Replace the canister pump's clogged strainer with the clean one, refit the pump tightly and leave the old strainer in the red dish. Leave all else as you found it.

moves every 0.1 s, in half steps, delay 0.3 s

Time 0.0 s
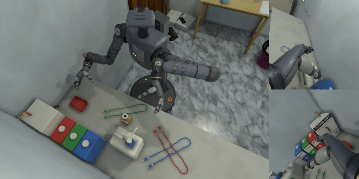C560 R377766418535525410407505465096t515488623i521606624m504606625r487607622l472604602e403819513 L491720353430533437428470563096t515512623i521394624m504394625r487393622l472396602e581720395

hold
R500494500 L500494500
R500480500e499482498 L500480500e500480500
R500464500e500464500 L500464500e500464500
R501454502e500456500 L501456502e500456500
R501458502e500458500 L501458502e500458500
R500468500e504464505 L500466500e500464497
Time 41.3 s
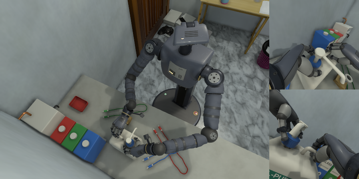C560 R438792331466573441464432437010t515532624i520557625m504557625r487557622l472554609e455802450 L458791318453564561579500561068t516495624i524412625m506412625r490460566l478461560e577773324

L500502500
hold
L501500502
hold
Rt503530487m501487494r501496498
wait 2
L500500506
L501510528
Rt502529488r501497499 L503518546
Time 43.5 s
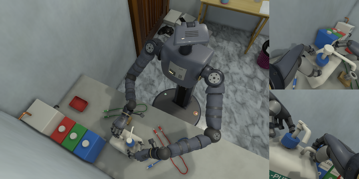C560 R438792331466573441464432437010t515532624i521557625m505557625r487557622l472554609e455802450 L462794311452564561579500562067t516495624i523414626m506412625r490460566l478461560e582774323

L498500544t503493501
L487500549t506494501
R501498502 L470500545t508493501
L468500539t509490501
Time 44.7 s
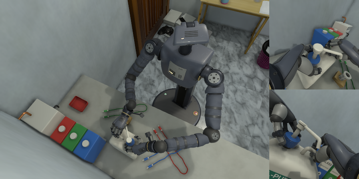C560 R438792331466573441464432437009t515532624i521557625m505557625r487556621l472554609e455802450 L461793320452564560579501562065t518490625i524411625m506408625r490460566l478461560e580774323

L497500481i500506500
L447498461m500499500
L424498449i500501500
L429500455i500499500
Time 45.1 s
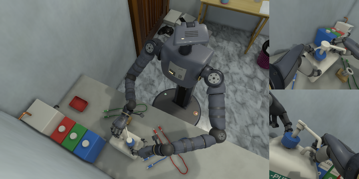C560 R438792331466573441464432437010t515532624i522557625m506557625r487556621l472554609e455802450 L469794316452564560578500563068t515494625i524410625m506412625r490460566l478461560e589774323

L465498491
L495498525
L498500544t504493501
L487502546t506494501
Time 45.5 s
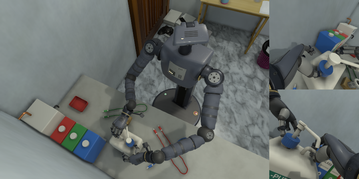C560 R438792331466573441464432437009t515532624i522557625m506557625r487556621l472554609e455802450 L455793307452564560578500562074t513501624i524412625m506412625r490460566l478461560e572772324

R503498500 L471502546t509493501
L469500540t510490501
L501498547t508487501
L542500551500496500500t503488501
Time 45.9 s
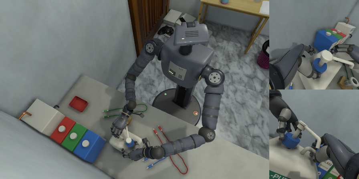C560 R438792331465573441464432437010t515532624i522557625m506557625r487556621l472554609e455802450 L455793314453564560579500562075t510502623i524412625m506412625r490460566l478461560e573772324

R504498499 L552500523t501492500
Rt504534484m499488494 L539500487t498501500
L536500466t496505500
L543500468m500504500
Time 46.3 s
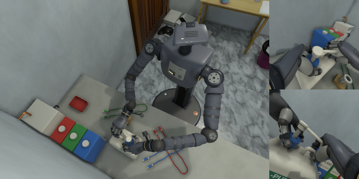C560 R438792331466573441464432437009t515532624i522557625m506557625r487556621l472554609e455802450 L458793323452564559578500563063t519490625i524412625m506412625r490460566l478461560e577773324

L549500484
L543500494t499502500i499504501m500501500
Rt504533485 L497500481i499506501
L449498460
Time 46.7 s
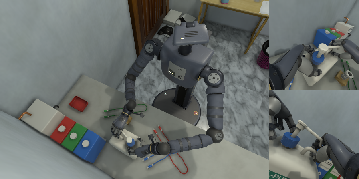C560 R438792331466573441464432437009t515532624i522557625m504557625r487556621l472554609e455802450 L466793317451564559577500563068t515493625i524408625m507412626r490460566l478461560e585773323

L424498449i500501500
Rt504532486i498487495 L429500455
L464498489
L495496525t501496500i500499500
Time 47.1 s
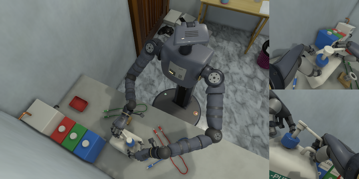C560 R438792331466573441464432437010t515532624i522557625m503557625r487556621l472554609e455802450 L462793311452564560578500563067t515495625i523413626m507412626r490460566l478461560e583772323

L497500542t504493501
Rt504531487m501489495 L487502546t506493501
R501498502 L470502545501498502500t508493501
Rt504530487i499487495 L468500536t509489501
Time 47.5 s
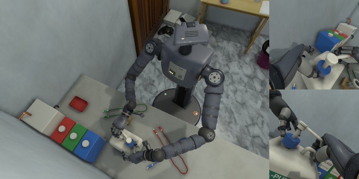C560 R438792331466573441464432437010t515532624i521557625m503557625r487556621l472554609e455802450 L456793310452564560578500563071t510498624i523412626m507412626r490460566l478461560e573771324

Rt504529487i499487495 L500496518t508486501
Rt503528488i499488495 L537498503t503487501
R503498500 L540498497t501491500
L518498500500498500500t498498500
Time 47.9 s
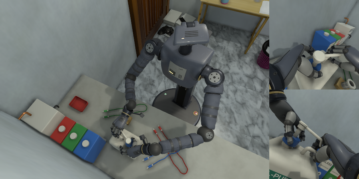C560 R438792331466573441464432437010t515532624i521557625m503557625r487557622l472554609e455802450 L452793318452564560578500563071t517498624i523412626m507412626r490460566l478461560e572772324

Lt496504500
Lt496506500
Lt498505500
Lt499503500
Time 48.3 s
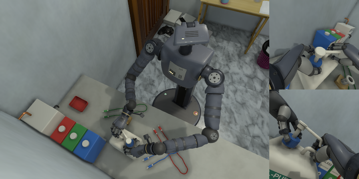C560 R438792331466573441464432437010t515532624i520557625m503557625r487556622l472554609e455802450 L457792318451564559577500564061t518488625i523412626m507412626r490460566l478461560e578772323

hold
hold
L502506499
L500510497
L502508499
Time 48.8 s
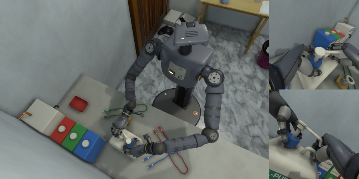C560 R438792331466573441464432437010t515532624i520557625m503557625r487556621l472554609e455802450 L457792318451564559577500564067t515494625i523412626m507412626r490460566l478461560e578772323

hold
hold
hold
L500500500t500493500i500507500m500508500
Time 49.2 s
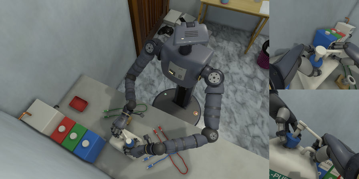C560 R438792331466573441464432437010t515532624i520557625m503557625r487556621l472554609e455802450 L457794317451564559577500564067t515494625i523412626m507412626r490460566l478461560e578772323

Lt500489500i500511500m500512500
Li500511500m500512500
Lt500492500i500504500m500505500
Lt500501500
Lt501479496i499510498m499511496r500500499l501500499
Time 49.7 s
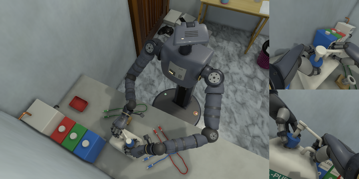C560 R438792331466573441464432437010t515532624i520557625m503557625r487556621l472554609e455802450 L457794317451564559577500564052t515488625i523420626m507421626r490460566l478461560e578773323

Lt503458487i498521495m499521492r500500497l501500497
Lt506445476i498528492m499528489
L500498500500498500500t505447477r500500497l501500497
L502498499500494500500t505448478i498528492m499528490r500500497l501500497
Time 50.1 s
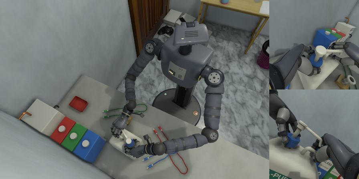C560 R438792331466573441464432437010t515532624i520557625m503557625r487556621l472554609e455802450 L457794317451564559577500564047t515486625i523424625m506423625r490460565l479461559e578773323

Rt502529487i500487495m501489494 L503498500500486500500t504454482i497525493m499525491
L503500503498480501500t503461487i497521495m499522493r500500497l500500498
L503500503500474500500t502468492i498516497m500518495r500499497l500500498
L504500505500470500500t501477495i499512498m500513497l500500498
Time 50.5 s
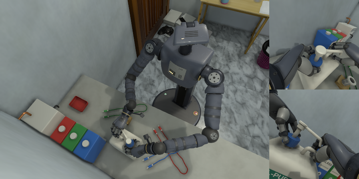C560 R438792331466573441464432437010t515532624i520557625m503557625r487556621l472554609e455802450 L458794317449564558575500566045t515485624i524425625m506424625r490460561l479461555e578772323

Rt503530487 L502500506500468500500t500485498i500508499m500509498r500499497l500499498
L502500506500466500500t500489499i500506500m500508499l500499498
L502500506500468500500t500491499i500505499m500507499r500499498
L501498504500472500500t500484498i499507499m500509498r499498499l500499499
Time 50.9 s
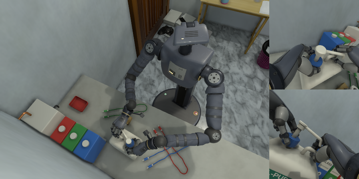C560 R438792331466573441464432437010t515532624i521557625m503556625r487556621l472554609e455802450 L458794318437564544557500582047t515486624i524424625m506424625r490459558l479461553e582774324

L501498502500478500500t501475496i499511498m500512497l500499500
L501500502500484500500t503463490i498517496m500518494
L501498502500490500500t504459488i498519495m499521493
Ll500499500
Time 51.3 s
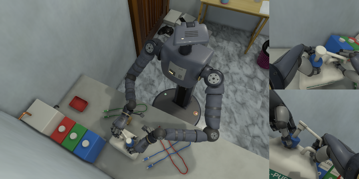C560 R438792331466573441464432437010t515532624i521557625m503556625r487556621l472554609e455802450 L458794318430564531540500592048t515487624i524425625m506424626r490458556l478459551e581779326

Lt503463490
Lt503466491i498517496m500518494
Lt502472494i499514498m500516496
Lt502477496i499510499m500513497
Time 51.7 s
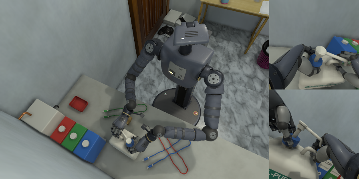C560 R438792331466573441464432437010t515532624i521557625m503556625r487556621l472554609e455802450 L458794318428564526534500594046t515486624i524425625m506424626r490457556l478458551e580781328

Lt501481497i499509499m500511497
Lt501485498i499507499m500509498
Lt501488499i499506499m500508498
Lt500494499i500503499m500504499
Lt500499500i501500500m499500500
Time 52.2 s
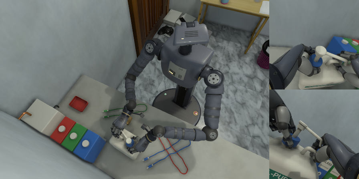C560 R438792331466573441464432437010t515532624i521557625m503556625r487556621l472554609e455802450 L458794318428564526534500594047t515486624i524425626m507424626r490457556l478458551e580781328

Rt502530487 Lt500501500i500498500m500498500
Lt500502500i500497500m500497500
Lt500503500i499496500m500496500
Lt500506500i500492500m500493500r500501502l500501501
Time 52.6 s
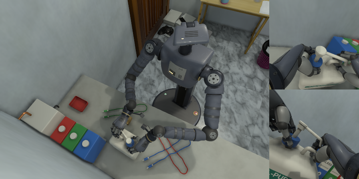C560 R438792331466573441464432437010t515532624i521557625m503556625r487556621l472554609e455802450 L458794318428564526534500594050t515488624i524424626m506423626r490457556l478458551e580781328

Lt500507500i500490500m500491500r500501504l501502505
Lt500504500l500501503
Lr500501506l501501505
Lm500499499l501501504
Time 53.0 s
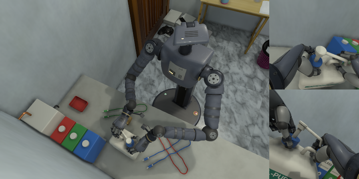C560 R438792331466573441464432437010t515532624i521557625m503556625r487556621l472554609e455802450 L458794318428564526534500594060t515493624i524417626m506417626r490458557l478459552e580781327

L495500515500504500500r500501505
L483500541500510500500t500499500r500500502l501501502
R500498500 L492500539500512500500r500500502
L521500506l500500501
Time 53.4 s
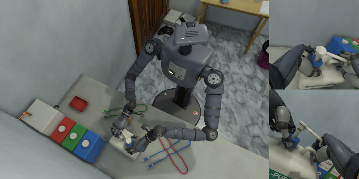C560 R438792331466573441464432437010t515532624i521557625m503556625r487556621l472554609e455802450 L458794318428564527535500594069t515495624i524412626m507412625r490459564l478461558e580781327

L542500487r500501501
L553500485i499502500m499507500
Rt501531486i499486494r501496499 L555498500i499505500m499507500
L549498516i499507500m499506500
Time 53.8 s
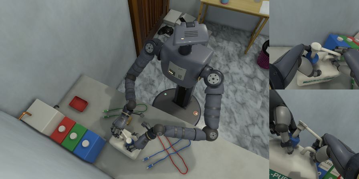C560 R438792331466573441464432437010t515532624i521557625m503556625r487556621l472554609e455802450 L459794322430564531541500591072t515495624i525409625m507406625r490459566l479461559e581781327

L523500502i499509500m500501500
L487500461i499509500m500498500
L464500428500502500500
Rt502532485r501495498 L456498419i500500501
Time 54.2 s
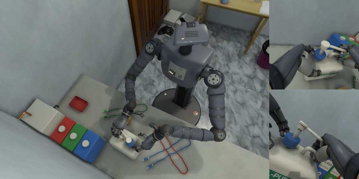C560 R438792331466573441464432437010t514532624i520557625m503557625r487556622l472554609e455802450 L469794322430564531540500592069t515495624i524408625m506414625r490460566l478461560e591780326

L464498447500504500500i501497501
L480498499i501497500
L484498533498502501500t502496500
L475500538498502501500t505496501i500499500
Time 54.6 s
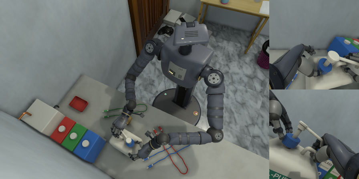C560 R438792331466573441464432437010t514532624i520557625m503557625r487556622l472554609e455802450 L462794308430564532542500591068t514496624i523414625m506412625r490460566l478461560e586776324

L464502534500502500500
L456500523500502500500t509494501
L471500531500502500500t507491501
L504498560t505489501
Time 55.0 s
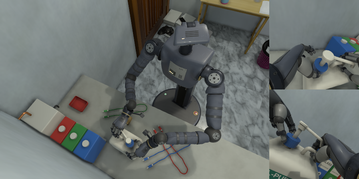C560 R438792331466573441464432437010t514532624i520557625m503557625r488556622l472554609e455802450 L458793313431564534545500590073t510500623i524412625m506412625r490460566l478461560e582776324

L530498556501502502500t501495500
Rt503533485i501485494 L540498521500504503500t498501500
L545500487500504500500t497503500
Ri500485494m502488495 L552502481t497503500m500505500
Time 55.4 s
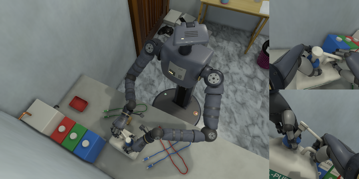C560 R438792331466573441464432437010t514532624i520557625m503557625r488556622l472554609e455802450 L455793322432564535546500589065t518492625i524412626m506412625r490460566l478461560e578778326

Ri498486494 L556500494500504500500m499506500
L552500511500504500500i499505500
L524500497500504500500i499507500m500501500
Rt502531486m499489494 L483500462500504500500i499507500m500499500
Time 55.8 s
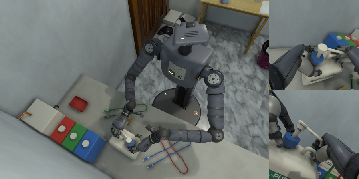C560 R438792331466573441464432437010t515532624i522557625m505556625r488556622l472554609e455802450 L464793320433564537548500588070t516494625i524407625m507411625r490460566l478461560e587777325

L454500432500504500500
L446498423i500499500
Ri500487495r500496498 L459496450500502500500
L480496501500504500500
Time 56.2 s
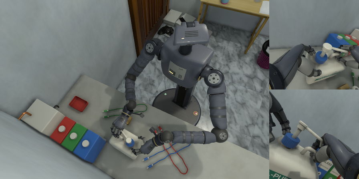C560 R438792331466573441464432437010t514532624i521557625m504556625r488556622l472554609e455802450 L466793315434564539551501586066t515495625i523414625m506412626r490460566l478461560e592775324

L488498535
L479500542500502500500t504497500
Rt503530487 L468502536500502500500t506496501i500499500
L460500524500502500500t507493501
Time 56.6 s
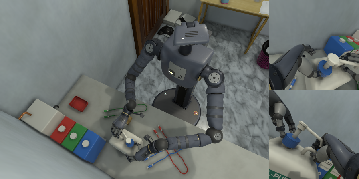C560 R438792331466573441464432437010t514532624i522557625m503556625r487556621l472554609e455802450 L459793308435564541553500585070t511497624i523413625m506412626r490460566l478461560e583771322

L475500532498502501500t506491501
L512500559498502501500t504489501
Rt502529487 L538500552500502500500t500495500
L543498516t498500500
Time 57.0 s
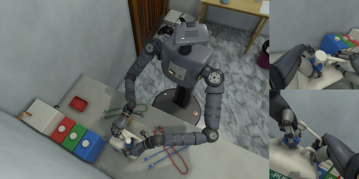C560 R438792331466573441464432437010t514532624i522557625m503556625r487556621l472554609e455802450 L453793316436564543556500583073t516500624i523412625m506412626r490460566l478461560e578772323

L542500482500504500500t497503500
L548500476t498503500m500506499
Rt503531487 L553500488500504500500m500506499
L551500503i500505501m500505500
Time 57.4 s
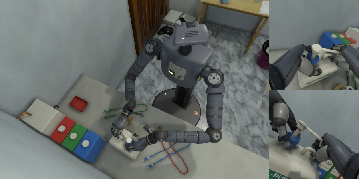C560 R438792331466573441464432437010t514532624i522557625m503556625r487556621l472554609e455802450 L459793322437564543557501582068t517492625i524410625m507407626r490460566l478461560e583774323

L523498493502504499500i500506501m500501500
L478498463502504499500i500506501m500499501
L446500438500504500500i500503500m500498500
L437500430500504500500i500499500
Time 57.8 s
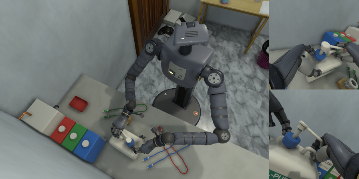C560 R438792331466573441464432437010t514532624i522557625m503556625r487556621l472554609e455802450 L470793319438564545559501581068t515494625i524409625m506413625r490460566l478461560e594772322

L453498456
L481498503498502501500
L492498533498502501500
L483500544500502500500t504496500
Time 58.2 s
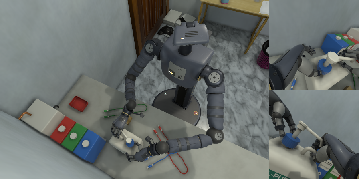C560 R438792331466573441464432437010t515532624i522557625m503556625r487556621l472554609e455802450 L459793307439564548562500579068t514496624i524413626m506412625r490460566l478461560e584769321

L470502542500502500500t505496501
L461500531500502500500t506493501
Rt503530487r501497499 L479498521500502500500t506491501
L523498512500502500500t503489501
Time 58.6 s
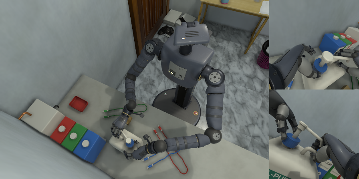C560 R438792331466573441464432437010t514532624i522557625m503556625r487556621l472554609e455802450 L456792314441564549564500577073t512500624i524412626m506412625r490460566l478461560e579769322

L542500506
L527498503t499497500
Lt498502500
Lt498504500
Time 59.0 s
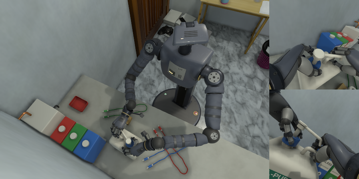C560 R438792331466573441464432437010t515532624i522557625m503556625r488556621l472554609e455802450 L456792317442564550565500576065t518492625i524412626m506412625r490460566l478461560e579769322

Lt498504500
hold
hold
hold
